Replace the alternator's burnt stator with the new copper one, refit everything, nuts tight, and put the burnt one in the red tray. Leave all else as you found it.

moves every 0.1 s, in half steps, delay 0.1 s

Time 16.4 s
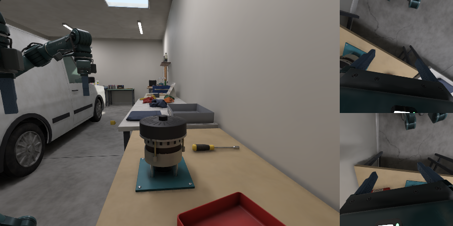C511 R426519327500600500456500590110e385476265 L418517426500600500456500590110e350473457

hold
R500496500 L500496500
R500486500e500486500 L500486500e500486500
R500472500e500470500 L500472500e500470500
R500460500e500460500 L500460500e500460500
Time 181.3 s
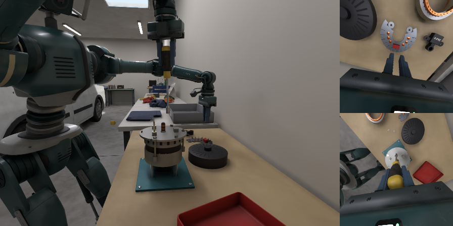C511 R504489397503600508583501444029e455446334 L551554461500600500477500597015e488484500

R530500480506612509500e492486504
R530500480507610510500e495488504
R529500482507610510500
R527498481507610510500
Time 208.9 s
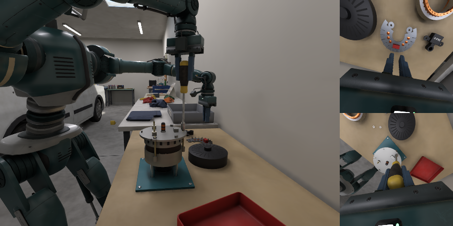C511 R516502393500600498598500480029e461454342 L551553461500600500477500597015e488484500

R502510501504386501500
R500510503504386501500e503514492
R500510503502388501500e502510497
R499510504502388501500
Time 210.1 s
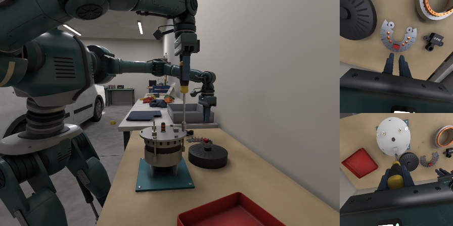C511 R516502393502600499485501599029e463459340 L551553461500600500477500597015e488484500

R500494500
R500478500500502503500
R500468500502524501500
R499468502503552500500
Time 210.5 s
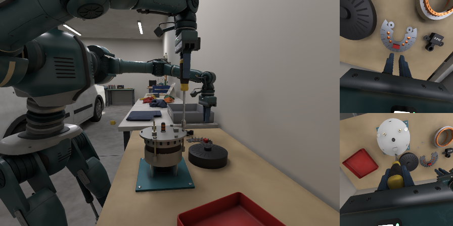C511 R516497394500600500497500600029e463458342 L551553461500600500477500597015e488484500

R500466500504580501500
R500462497503600502500
R490468493505612504500e486470492
R481478486505616504500
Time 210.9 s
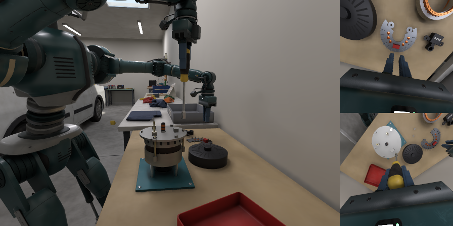C511 R515490393501600503566498575029e461453342 L551554461500600500477500597015e488484500

R474490475505614504500
R469496471504614505500
R465500471505614506500
R463500472507616508500
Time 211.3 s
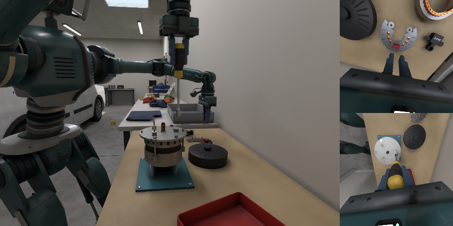C511 R508490387502600506600498500029e456449331 L551553461500600500477500597015e488484500

R465500471506616509500e468476456
R467500470504614511500e466472462
R467498470504614511500
R466498472506612509500
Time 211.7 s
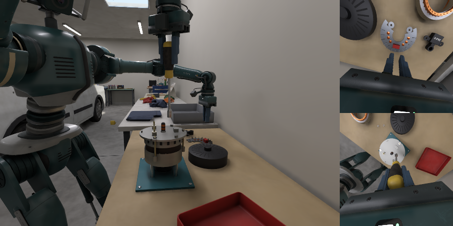C511 R501490380501600508566505425029e449444322 L551553461500600500477500597015e488484500

R466498472504614511500
R465500471506616512500
R466500472506612512500e455472473
R467500470506614515500e451470478
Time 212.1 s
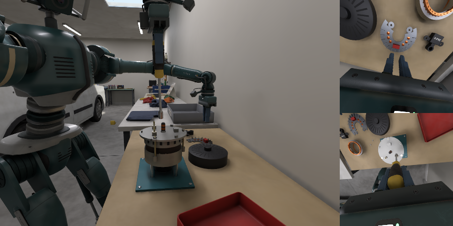C511 R494490375502599511498511401029e439439315 L551554461500600500477500597015e488484500

R468500473506614515500
R472504477505614516500
R479514482505612516500
R486524489505612516500
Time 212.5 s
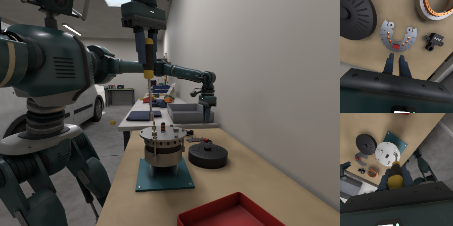C511 R488491369502599513423510437029e431434311 L551553461500600500477500597015e488484500

R492534497507610518500e481478508
R498536499507604518500
R500530500505580514500
R500522500503556510500
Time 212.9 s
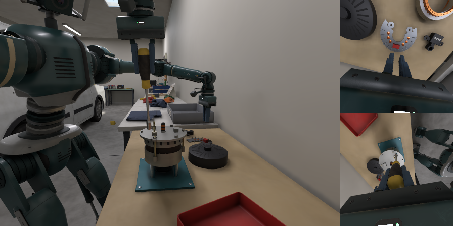C511 R487498369503599516400502505029e428430313 L551553461500600500477500597015e488484500

R500510500502530504500
hold
hold
hold
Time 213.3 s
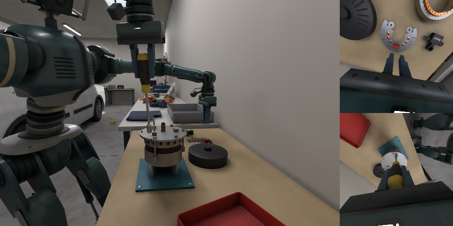C511 R487500369503599516402500518029e427430314 L551553461500600500477500597015e488484500

R518506493
R531512489
R523514492
R507510498
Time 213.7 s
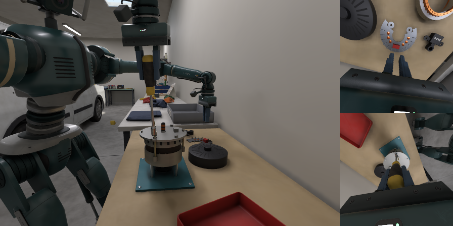C511 R492502367503599516402500518029e430431314 L551554461500600500477500597015e488484500

R498506499
R498506499
R500504497
R499502494
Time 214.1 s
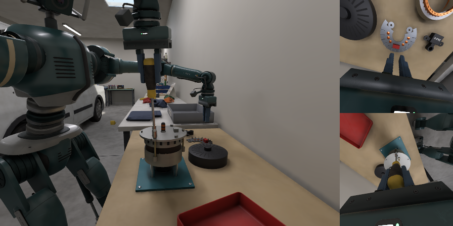C511 R492503367503599517402500518029e430432314 L551553461500600500477500597015e488484500

hold
hold
R500502500497500500500
hold
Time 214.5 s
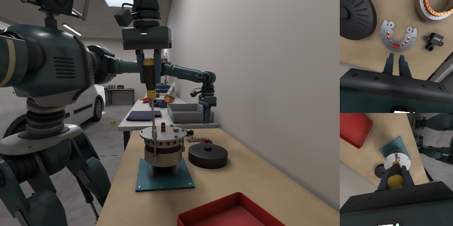C511 R491503367503599517402500518029e430432313 L551553461500600500477500597015e488484500

hold
hold
R502502504498496499500
R502502511496490499500
R504500521492492501500
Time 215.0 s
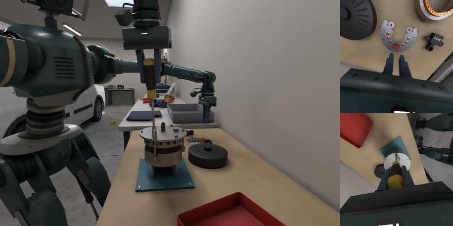C511 R492503367503599515401501515029e431432314 L551553461500600500477500597015e488484500

R506500525489492502500
R505500524487466500500
R503498520488436496500
R502500511494422495500
